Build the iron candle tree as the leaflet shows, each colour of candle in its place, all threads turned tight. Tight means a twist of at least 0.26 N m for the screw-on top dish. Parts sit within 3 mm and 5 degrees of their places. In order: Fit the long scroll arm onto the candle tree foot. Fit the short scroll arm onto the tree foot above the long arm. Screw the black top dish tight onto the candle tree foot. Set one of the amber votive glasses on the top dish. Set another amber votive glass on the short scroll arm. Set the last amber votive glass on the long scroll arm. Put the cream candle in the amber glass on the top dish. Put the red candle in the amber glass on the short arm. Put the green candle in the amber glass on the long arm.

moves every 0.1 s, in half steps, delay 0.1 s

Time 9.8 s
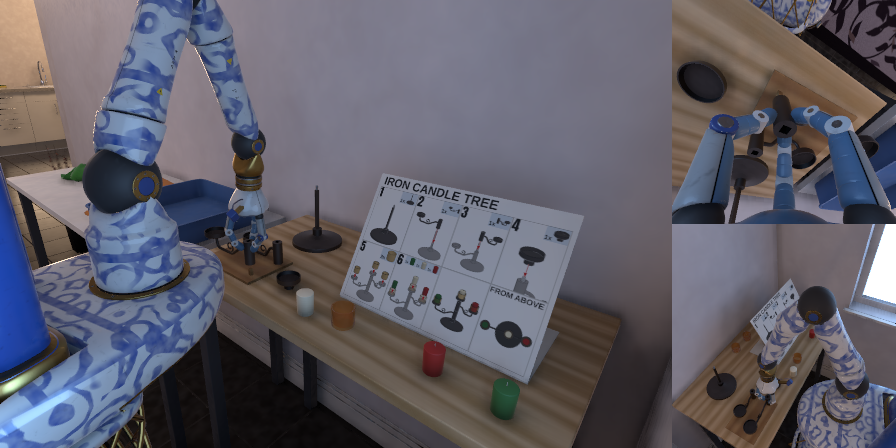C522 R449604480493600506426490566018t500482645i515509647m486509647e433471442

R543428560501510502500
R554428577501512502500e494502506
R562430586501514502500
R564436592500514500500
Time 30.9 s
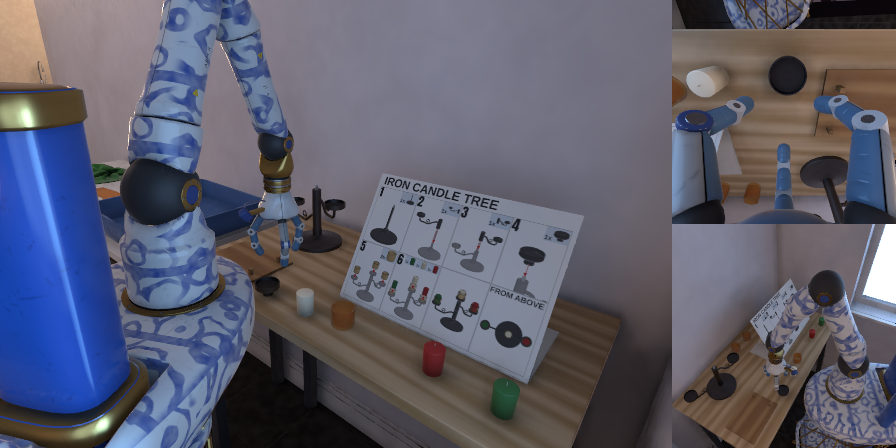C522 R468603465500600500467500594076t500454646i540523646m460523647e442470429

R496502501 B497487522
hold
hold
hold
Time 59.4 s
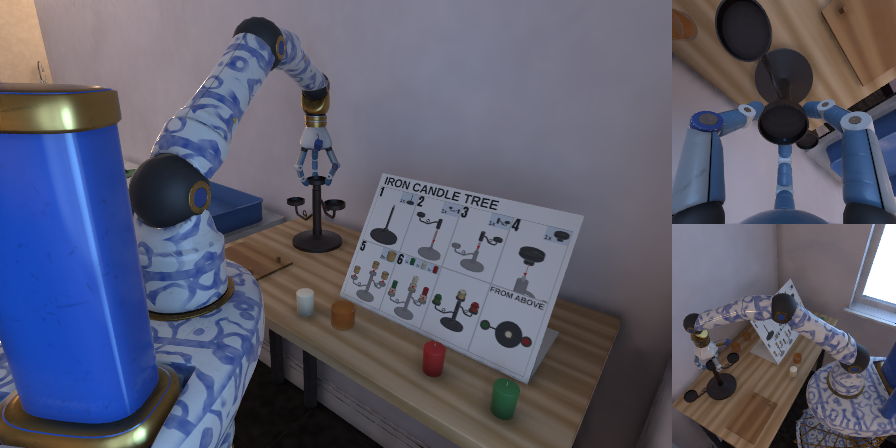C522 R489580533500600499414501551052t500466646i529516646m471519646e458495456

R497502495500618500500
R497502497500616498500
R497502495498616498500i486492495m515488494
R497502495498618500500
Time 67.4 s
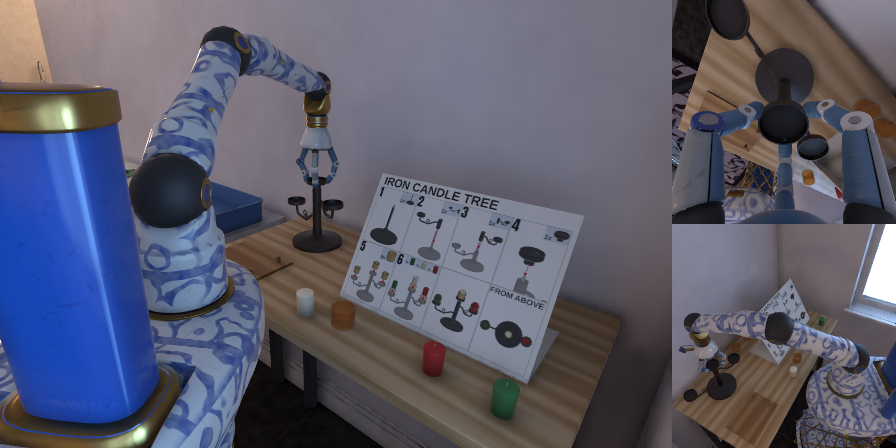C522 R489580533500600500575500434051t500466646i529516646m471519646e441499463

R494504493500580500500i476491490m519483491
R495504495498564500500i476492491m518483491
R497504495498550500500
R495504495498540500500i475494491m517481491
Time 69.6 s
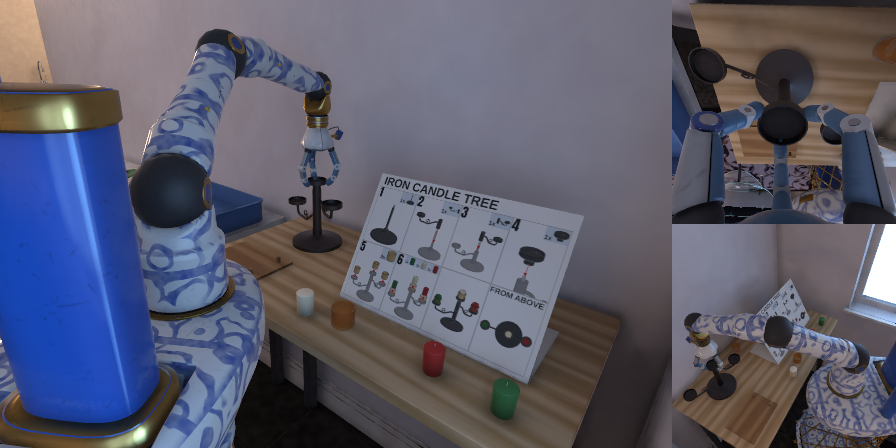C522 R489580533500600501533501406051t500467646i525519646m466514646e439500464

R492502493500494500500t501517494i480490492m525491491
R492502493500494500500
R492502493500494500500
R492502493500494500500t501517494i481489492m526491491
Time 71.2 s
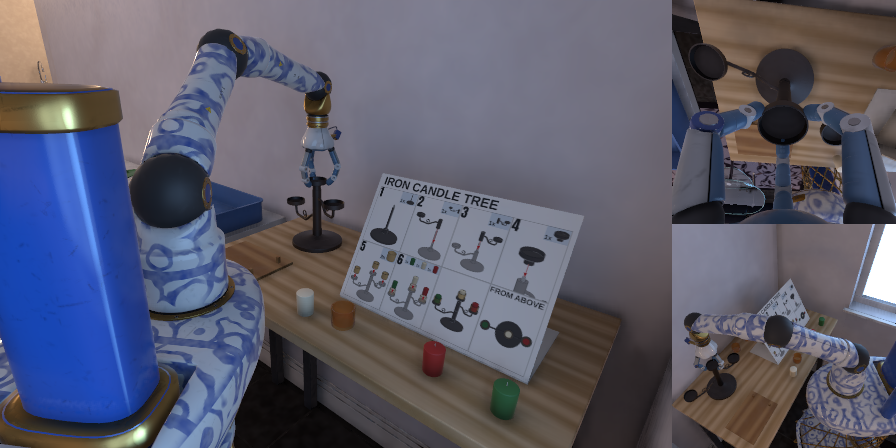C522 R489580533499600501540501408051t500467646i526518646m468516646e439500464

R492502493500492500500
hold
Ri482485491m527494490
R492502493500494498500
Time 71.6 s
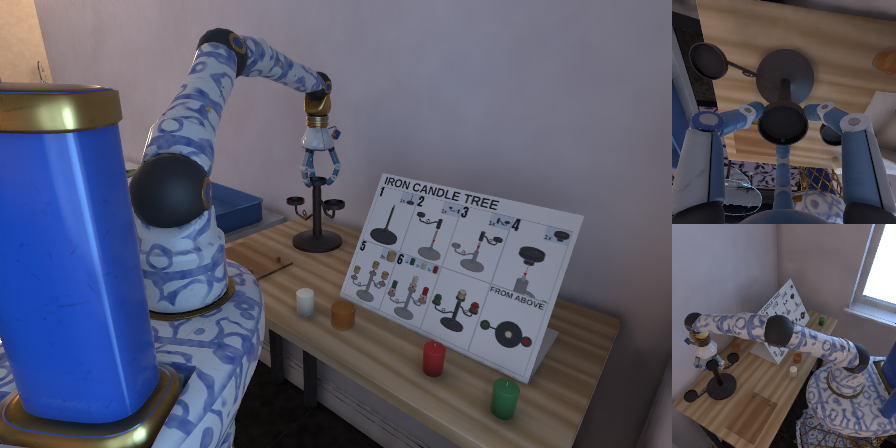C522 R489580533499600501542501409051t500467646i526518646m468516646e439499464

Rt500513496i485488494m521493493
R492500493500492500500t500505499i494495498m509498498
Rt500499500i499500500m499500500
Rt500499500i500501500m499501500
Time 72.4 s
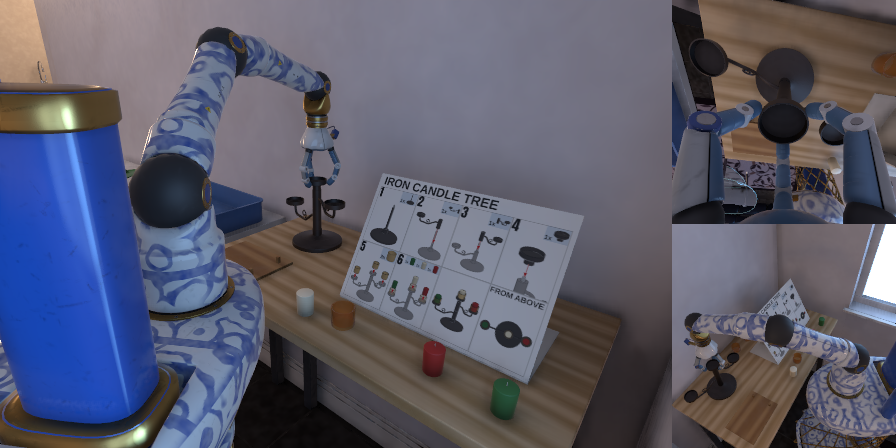C522 R489580533500600501545501411057t500463647i529520646m467518646e439499464

Rm498503500
R495498497
R495482497i501500500m500501500
R497462495t500499500i501500500m499501500
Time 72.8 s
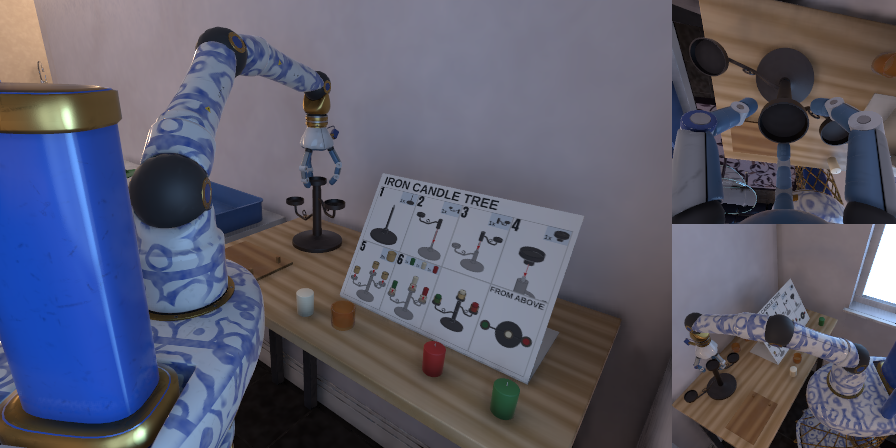C522 R489579533500600501545501411068t500458647i536522646m464521646e439499464

R502454491500498500500
R512456489500496500500
R529464483500488498500
R547472473500478498500
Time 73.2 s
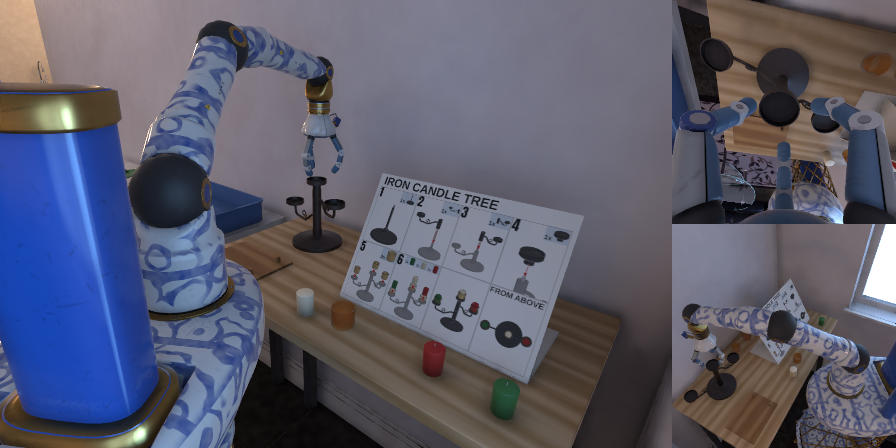C522 R491570531499600501547501412069t500457647i537522646m463521646e440496462

R566488465500460500500
R581508460500442500500
R587530458500428498500
R585550459500422498500
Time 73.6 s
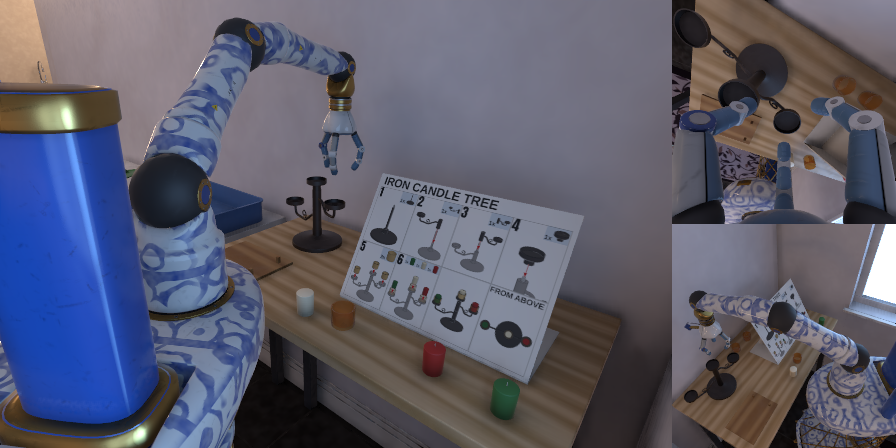C522 R507569525499600500574501433069t500457647i537521646m463521646e449495459

R579566460502422500500
R573574461502420500500
R566580465502420498500
R561586468502420498500
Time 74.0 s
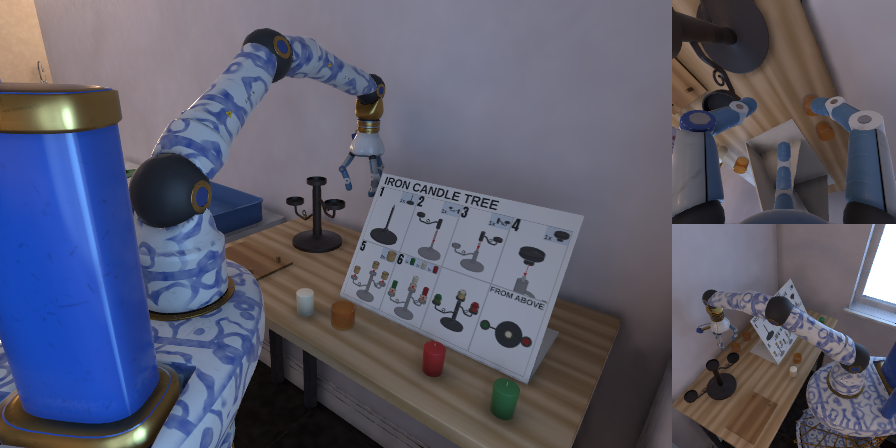C522 R524583517499600500599501485069t500457647i537521646m463521646e462499459

R559590469502422498500
R557590469502426498500
R549582471502444498500
R540570475502466500500
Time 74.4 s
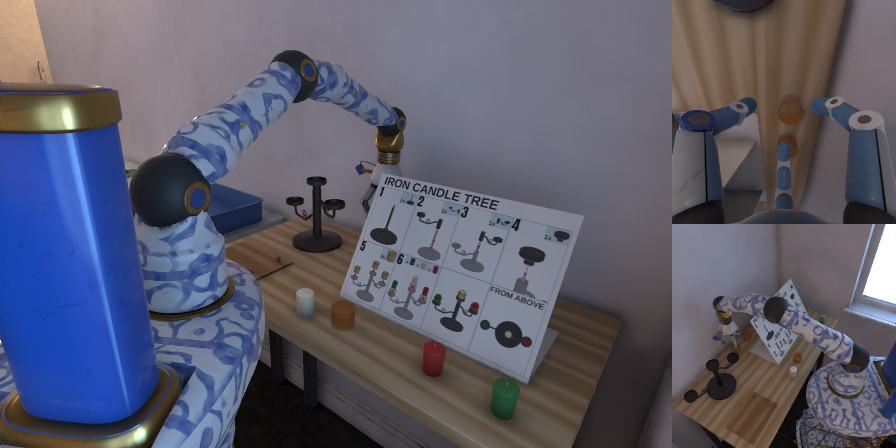C522 R537602511499600500592501539069t500457647i537521646m463521646e474508458

R525548482502484500500
R512528489500494498500
R503512493
hold
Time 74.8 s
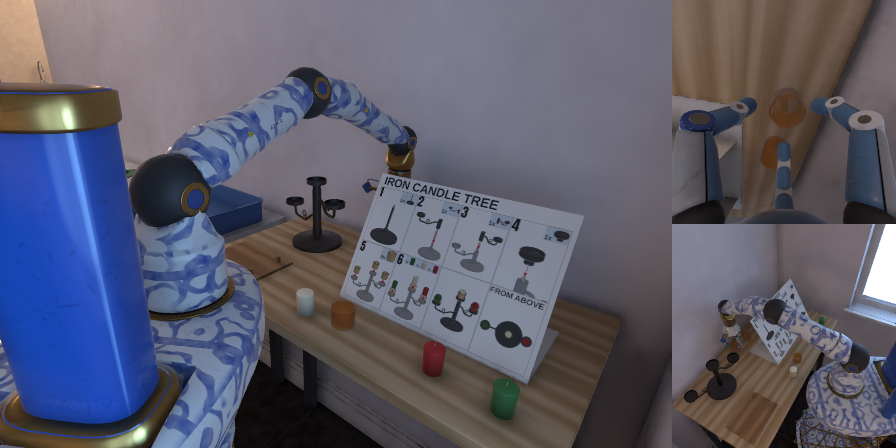C522 R542611509499600499587501549069t500457647i537521646m463521646e480516458

hold
R495498495502500500500
hold
R495500495
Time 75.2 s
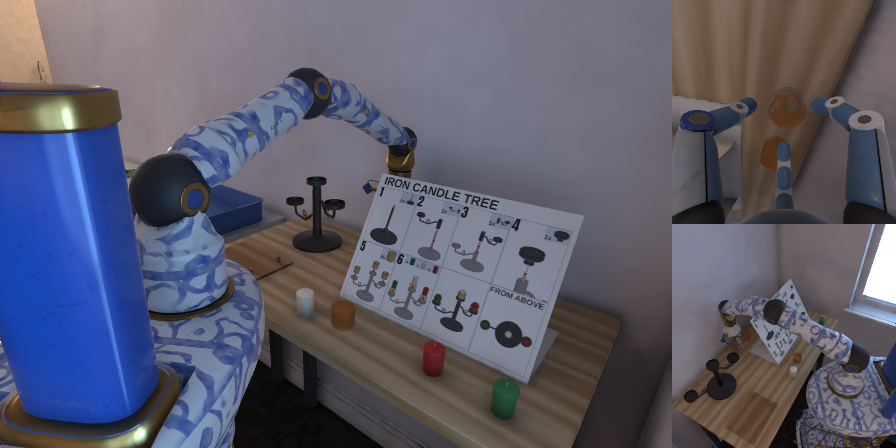C522 R543611509500600500587500549069t500457647i537521646m463521646e480516458

hold
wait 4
R495500497
hold
hold
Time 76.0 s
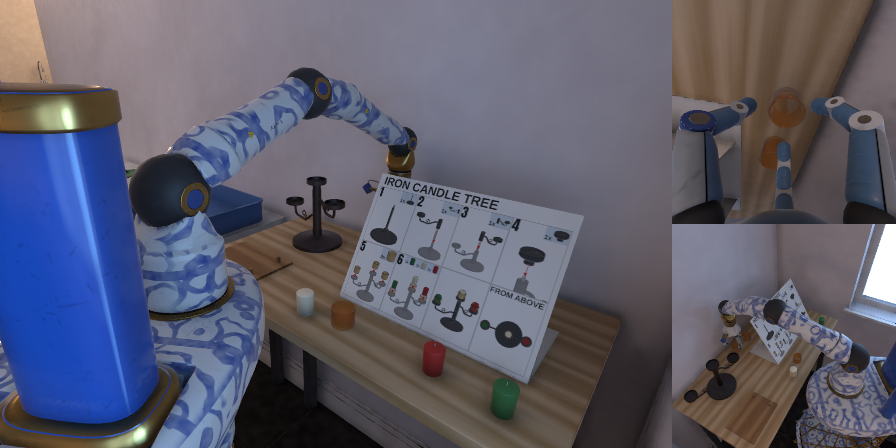C522 R543611509500600500587500549069t500457647i537521646m463521646e480516458

hold
R498508498t500505500i496497500m504498500
R500516500
R500522500t500505500m504498500
R500522498500500498500t500505500i496498500m504498500
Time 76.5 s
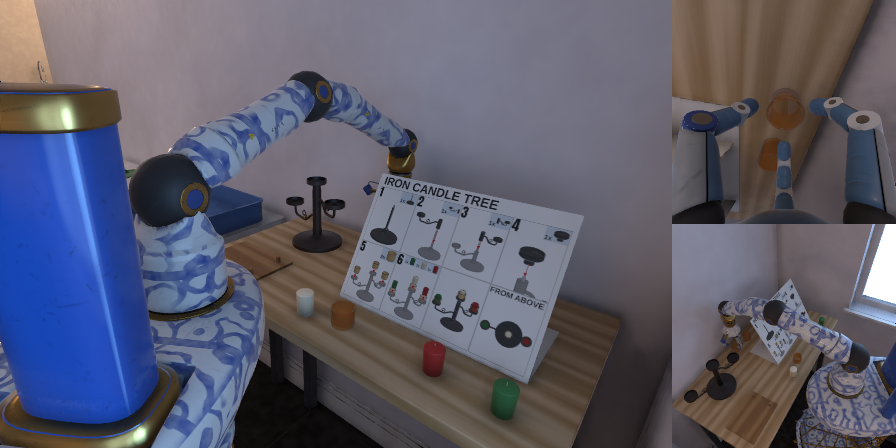C522 R543613509499600500587501549064t500460647i534520646m465520646e481518458

R497524497t500505500i496498500m504497500
R495522495t500505500i496498500m504497500
R493520495t500505500i496498500m504497500
R495514495t500505500i496498500m504498500
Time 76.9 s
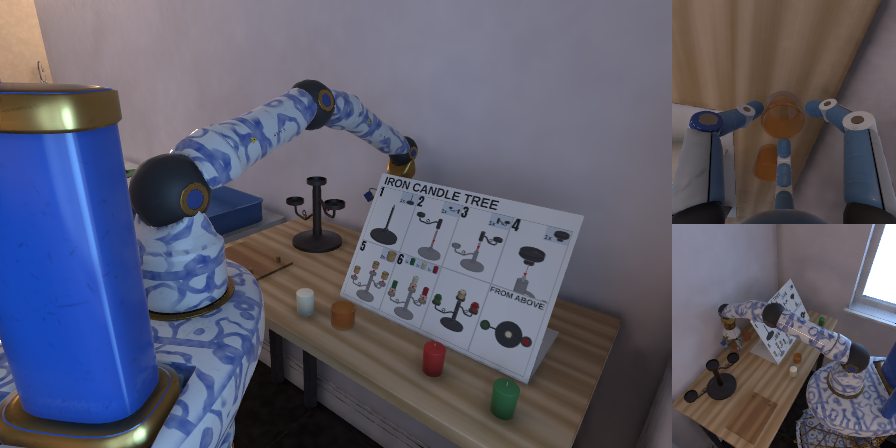C522 R544618510500600499587500549053t500466647i530517646m470517646e482521459

R495508497t500505500i496498500m504498500
Rt500501500i496498500m504498500
Rt500503499i498499499m503499499
Rt500506498i494496498m507496498
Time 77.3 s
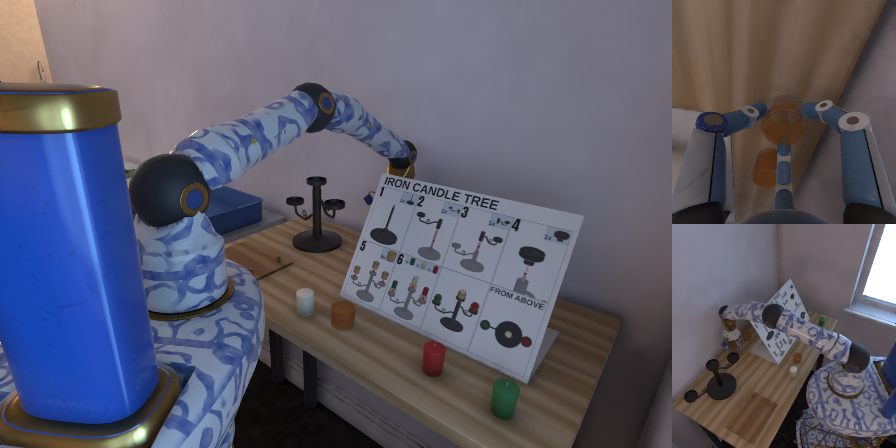C522 R544620510500600500587500549046t500470647i527516646m473516646e482523460

Rt500510497i490494496m511494496
Ri489494496
R495498495m511494496
R495486495
R493472495
R483452498
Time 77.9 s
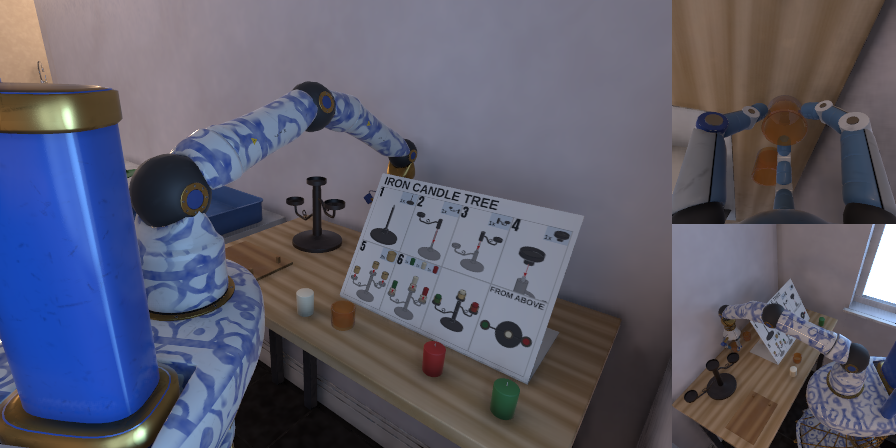C522 R544618510500600499587500549045t500471647i527515646m473516646e482522459

R470434503502504500500
R451414511500508500500
R436400518500512500500e471476506
R425396523500514500500
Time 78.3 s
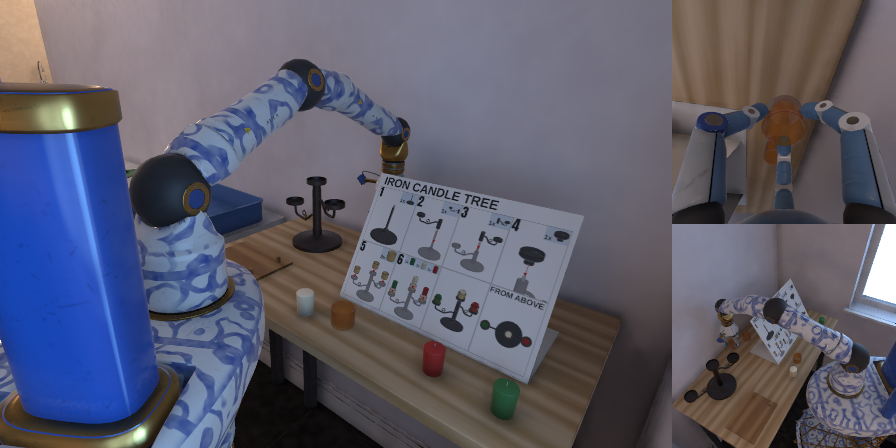C522 R537603512500600500589500546044t500471647i527515646m473516646e477512458

R418396526498516500500
R414400527498518500500
R408402530498518500500
R403408534498516500500
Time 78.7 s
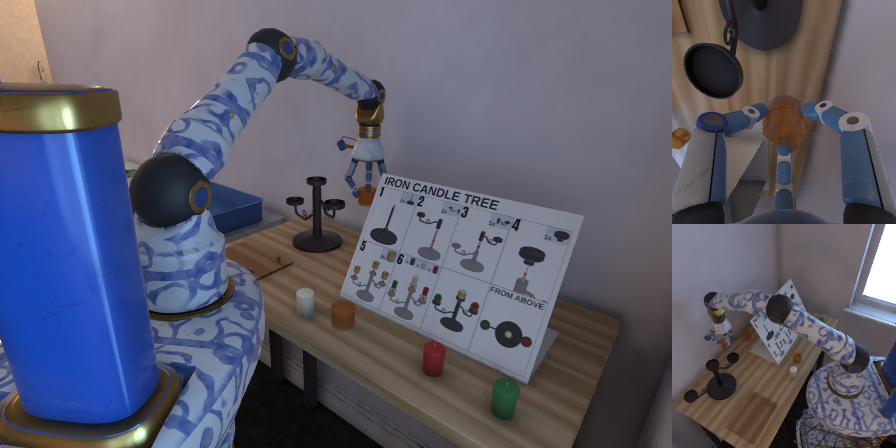C522 R521581518500600500594499535044t500471647i527515646m473516646e464499457

R400418537500516500500
R401442536500514500500m510493496
R407464533498512500500
R418484528498508500500
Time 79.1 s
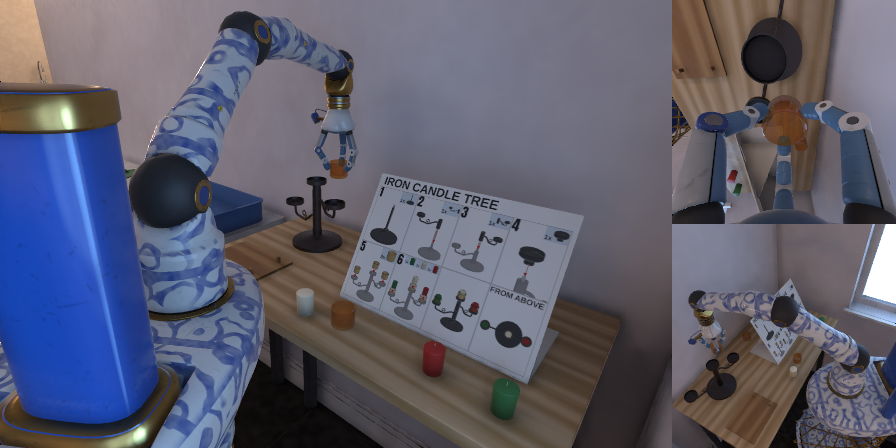C522 R501566527501600500597499524044t500471647i527515646m473515646e452493456

R433496521500504500500
R454502512
R473502506
R486502501
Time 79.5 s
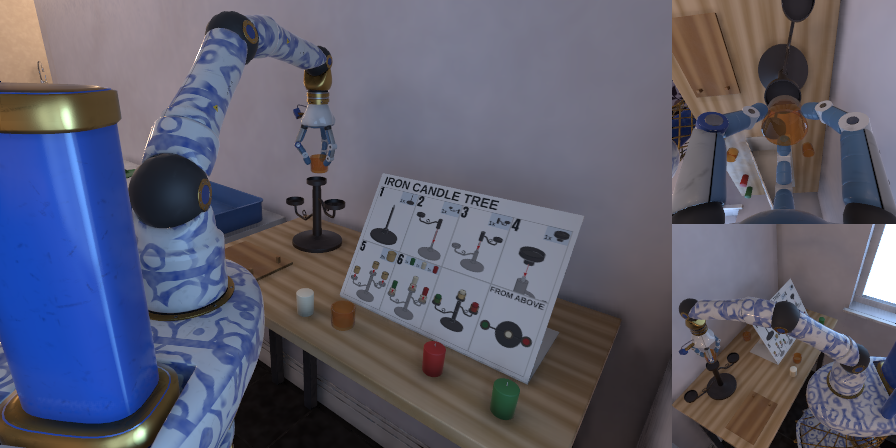C522 R490565532501600500598499522044t500471647i526515646m473515646e446493458

R491500498
R493500495
hold
hold
hold
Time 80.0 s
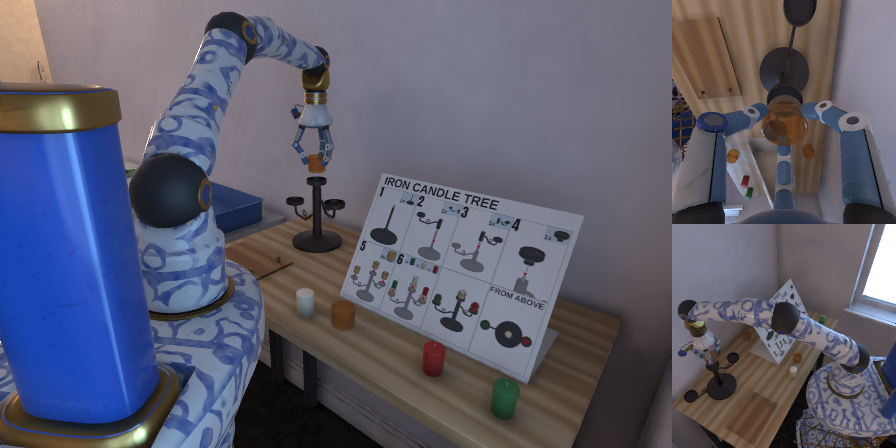C522 R489565532501600500598499522044t500471647i526515646m473515646e445493458

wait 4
R495502495
hold
hold
hold
R495520497497502503500
R494536499495502503500
R496538501
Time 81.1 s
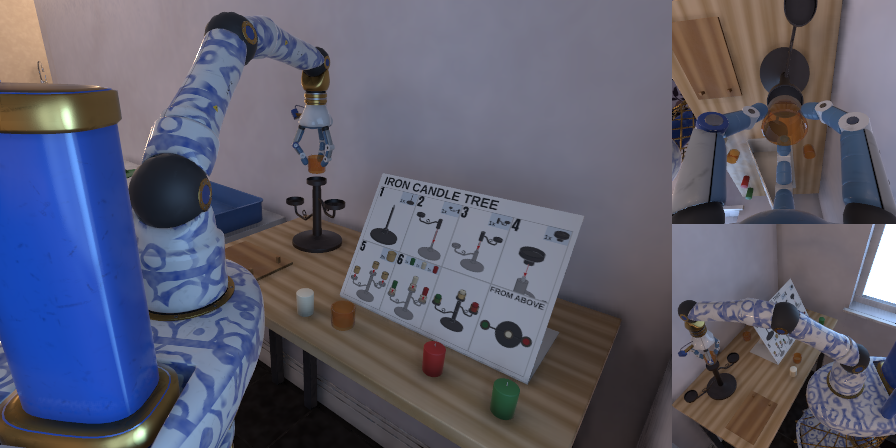C522 R489566532500600499598500521044t500471647i526515646m473515646e446494459

R496530499
R495518495
R495512495
hold
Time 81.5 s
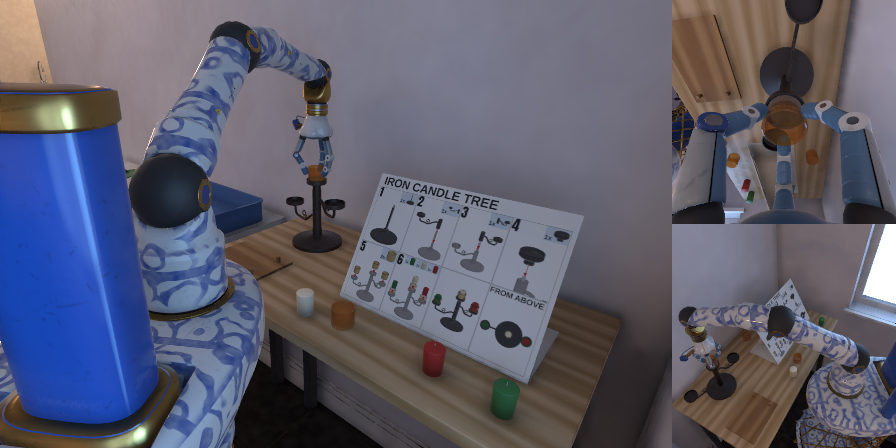C522 R489573533499600497598502521044t500471647i526515646m473515646e446497461

R495504497
hold
Ri491495497m511493496
Rt500507498i493496498m508495497
Rt500502499i498499499m503498499
R495502495t500499500i501500500m499500500
Rt500499500i501500500m499501500
Rt500498500i501501500m499501500
R495500497t500498500i502501500m498501500
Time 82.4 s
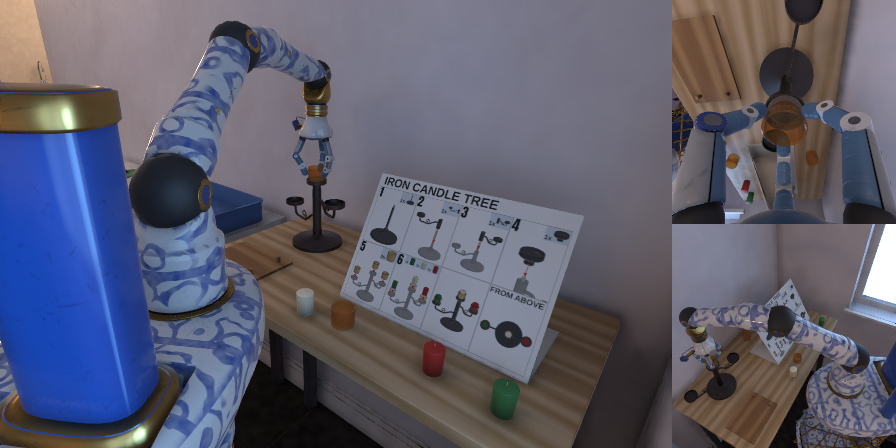C522 R489573533499600498598502521048t500469647i528516646m471516646e446496461

R495496497t500493500i505503500m495503500
R497482495t500493500i506503501m494503500
R497468495500500500500t500497500i502501501m498501500
R498456492t500495500i505503501m496503500
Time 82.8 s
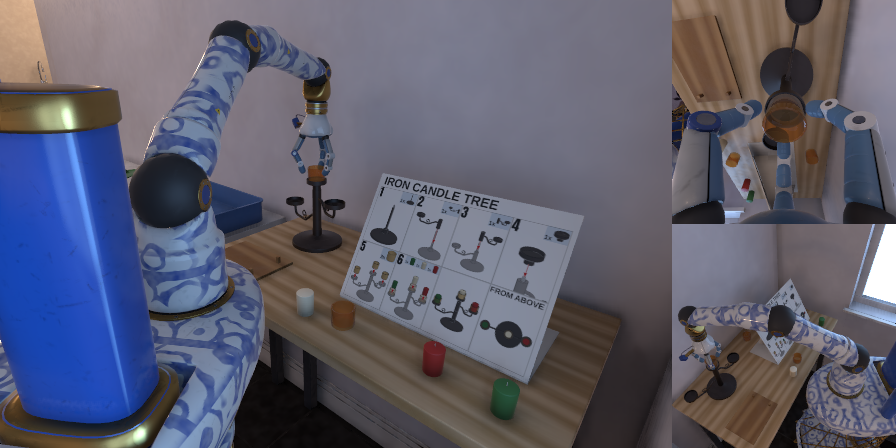C522 R489571533499600497598502521059t500462647i532519646m467519646e446496461

R504454491t500495500i505502500
R519458484m497502500
R535468474m498501500
R553480464500498500500i501501500
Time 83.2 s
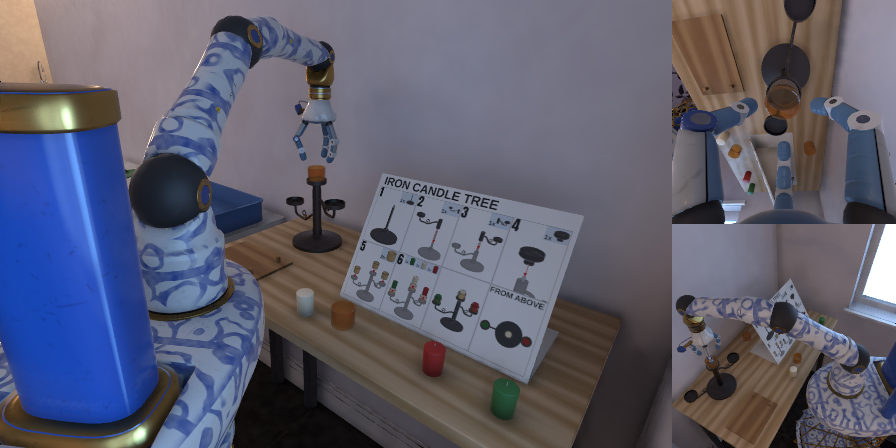C522 R492561531499600498598502521068t500458647i537521647m464521646e448494459

R568492456500496500500
R585512450500496498500
R595530446502496498500
R596546444502496500500
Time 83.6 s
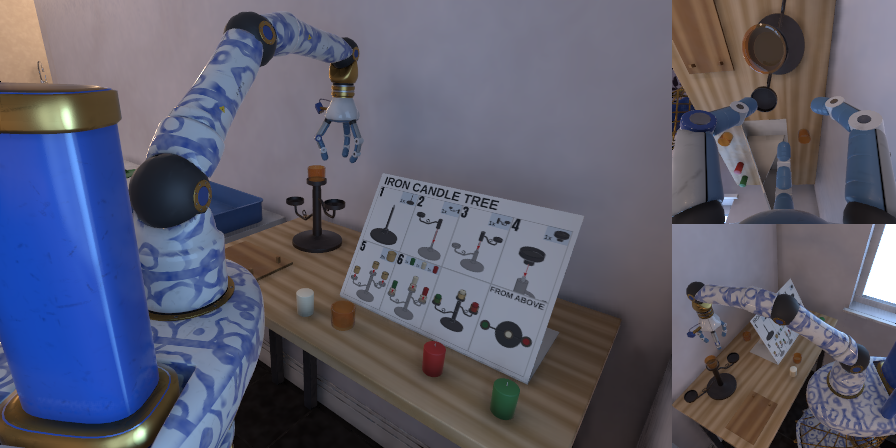C522 R508561522499600497597502523069t500457647i537521647m463521646e455493456

R594556442502494500500
R590566445502494498500
R585572448502494498500
R583576449502494498500
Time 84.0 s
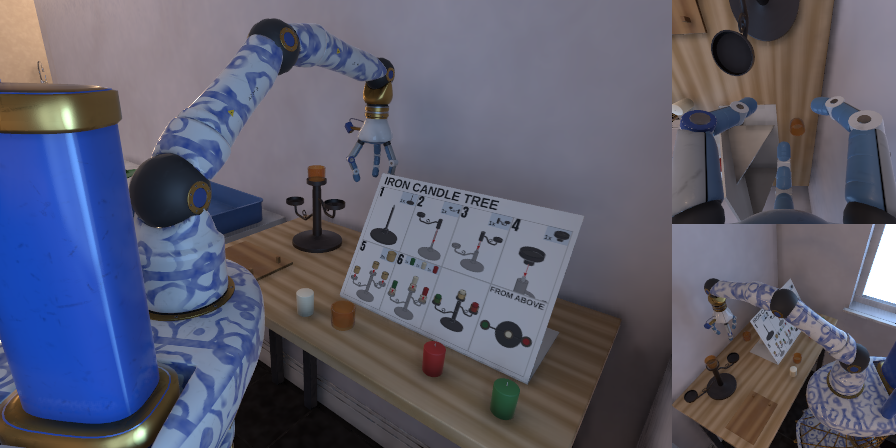C522 R529573511499600498596502528069t500457647i537521647m463521646e465496454

R579580448502496498500
R575582451502496498500
R573584451503494497500
R571586451
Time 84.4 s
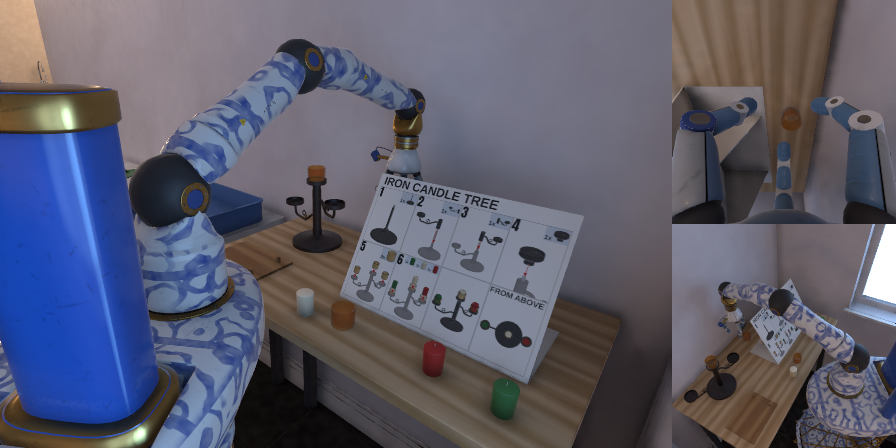C522 R546590501499600499595502531069t500457647i537521647m463521646e477504453

R563584453502496498500
R551574460
R536558467
R521536477
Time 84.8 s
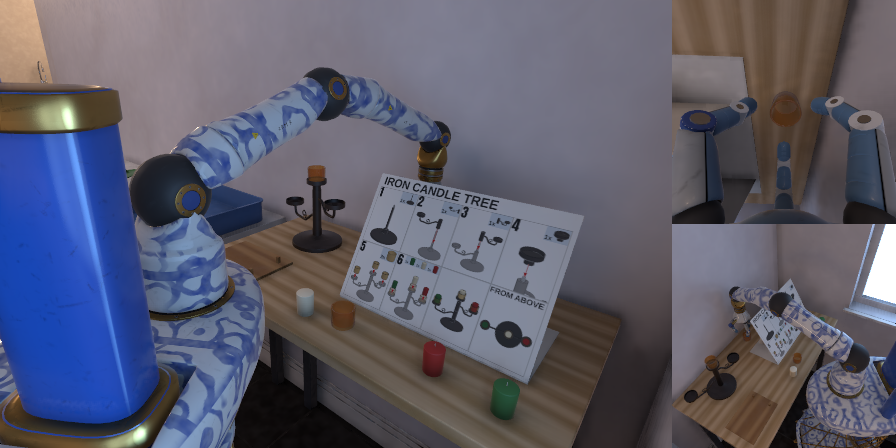C522 R560607493499600499594501534069t500457647i537521647m463521646e489515451

R509520486
R500508492
hold
hold
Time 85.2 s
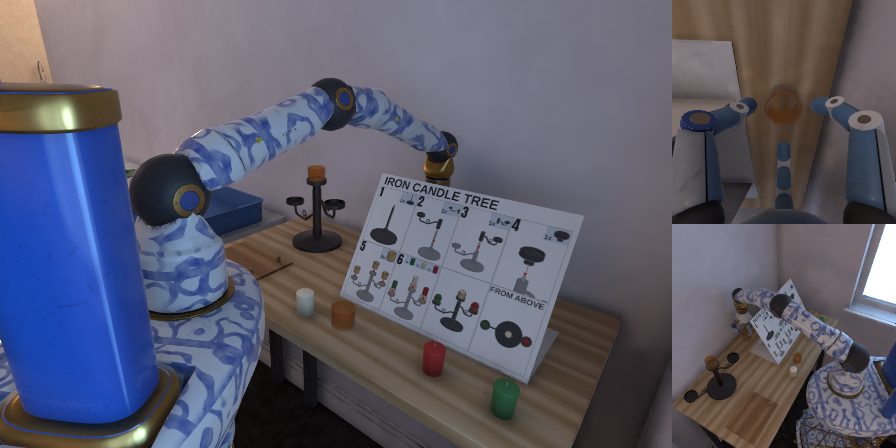C522 R563611491499600500594501534069t500457647i537521647m463521646e492520450

R493500495
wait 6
R493498495
hold
R493500495
hold
R493502495t500503500i498499500m502499500
R491508496t500505500i496498500m504498500
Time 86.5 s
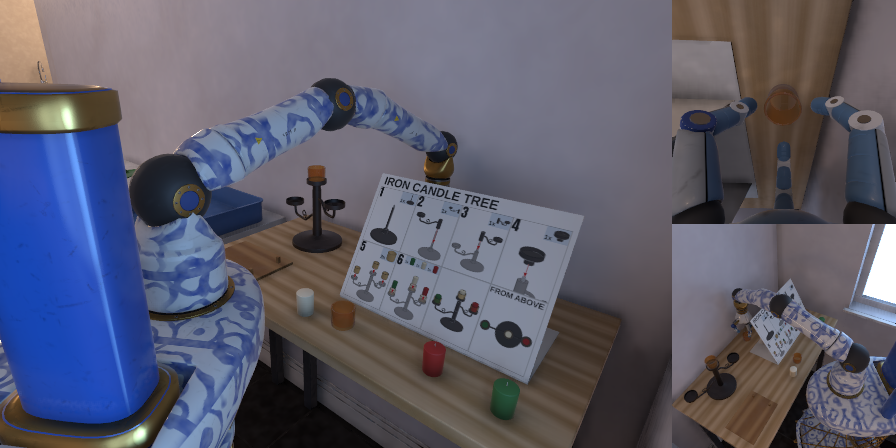C522 R563611491500600500594501534069t500457647i537521647m463521646e492520450

R491518496t500505500
R491522496502500500500t500505500i496497500m504498500
R491522496t500505500i496497500m504498500
R491522496t500505500i496497500m504498500
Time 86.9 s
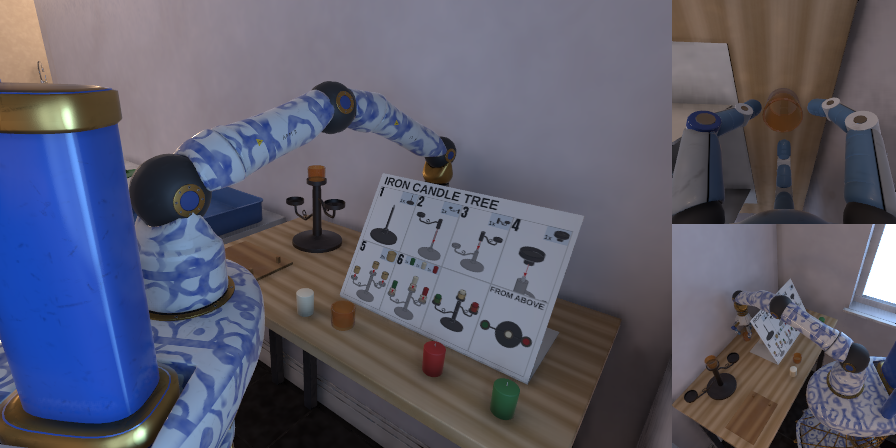C522 R562615492499600500594500534059t500463647i533519647m467519646e492521451

R493522495t500505500i495498500m504498500
R493520495t500505500i495498500m504498500
R493516495t500501500i495498500m504498500
R493508495t500499500i496497500m504498500
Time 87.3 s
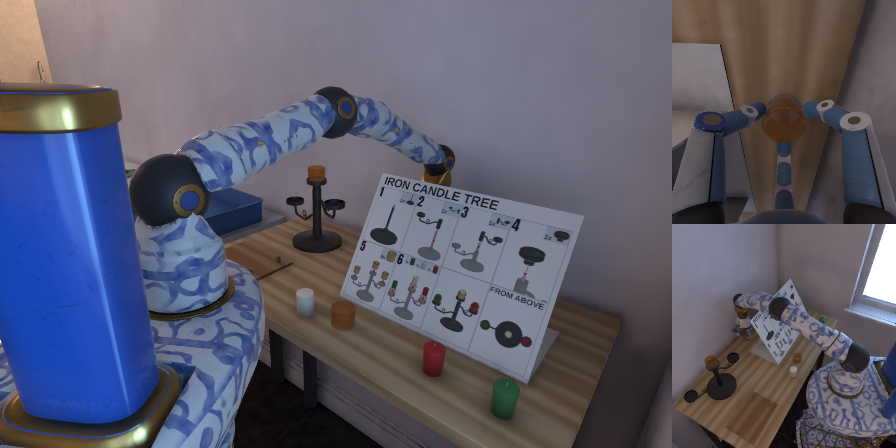C522 R562619492499600500594500534048t500469647i528516647m472517646e493524451

Rt500503499i498498499m502498499
Rt500507498i494496498m506496498
Rt500510497i490494496m510494496
Rt500510497i489494496m511494496
hold
R494496493
R494486493
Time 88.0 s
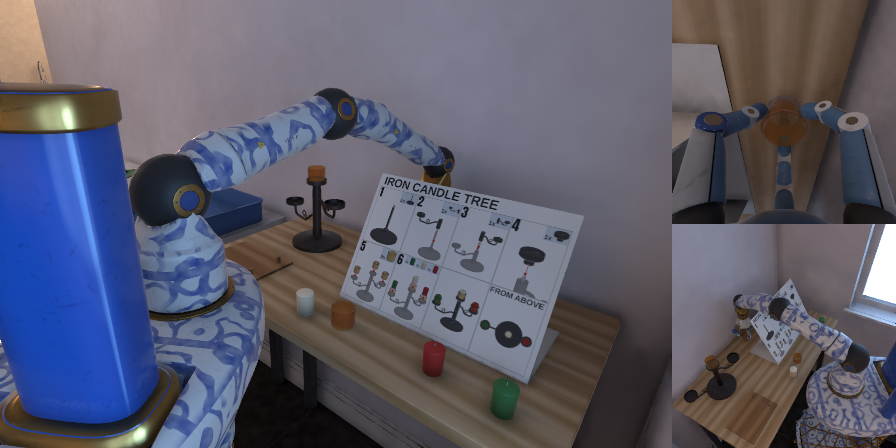C522 R562620492499600500594500534045t500470646i526515646m473516646e493524451

R493470495
R487450499
R480434504
R464422514e488498509
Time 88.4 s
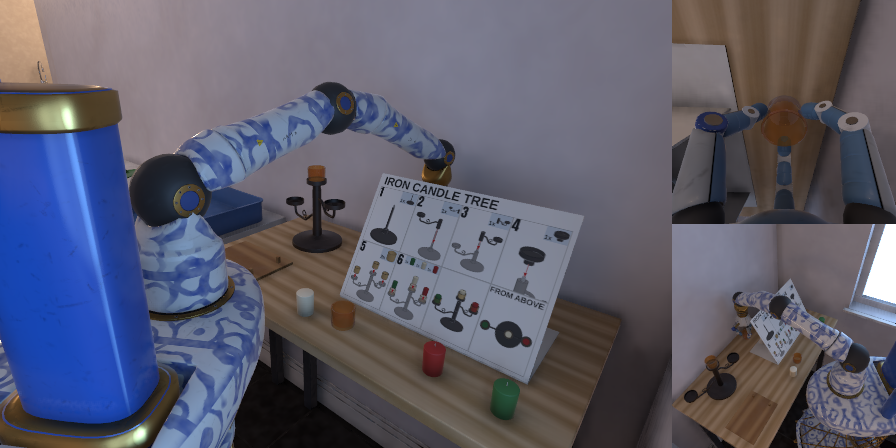C522 R562614492500600500594500534045t500470646i526515646m473516646e492521451

R446420524e479490515
R422420536500500498500e469478517
R408422537500502498500
R397422535
